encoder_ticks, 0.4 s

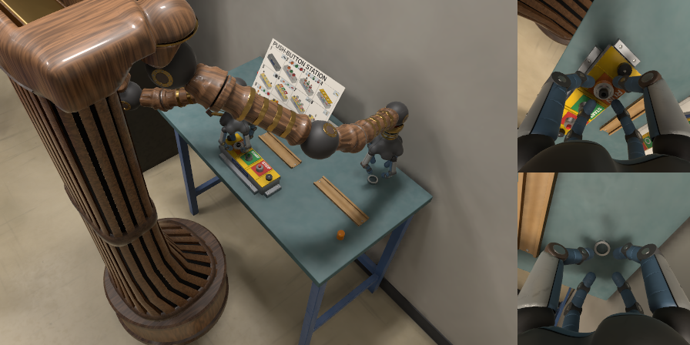R joints 56 61 -92 55 65 -72 23, 724 -563 87, 0 -1 -100, 94 -33 0, 56, tips 0 -38 179, 37 0 179, 0 37 179, -37 0 179. L joints -4 4 -46 104 3 -107 -50, 407 -106 88, 0 0 -100, 17 99 0, 52, tips 0 36 178, 36 0 179, 0 -36 178, -36 -1 179. Torso joints 637. Base. Camera -389 -1063 1458, 43 45 -78, 73 -68 1
2690,2739,1000,2679,2793,1228,2310,56,0,-38,179,37,0,179,0,37,179,-37,0,179,2007,2096,1528,3231,2083,833,1481,52,0,36,178,36,0,179,0,-36,178,-36,-1,179,637,0,0,2048

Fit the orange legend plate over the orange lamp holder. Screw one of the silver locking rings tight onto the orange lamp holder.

2690,2739,1000,2679,2793,1228,2310,57,0,-38,179,38,0,179,0,38,179,-38,0,179,1970,2095,1568,3226,2080,837,1979,53,0,36,178,36,0,179,0,-36,178,-36,-1,178,637,0,0,2048
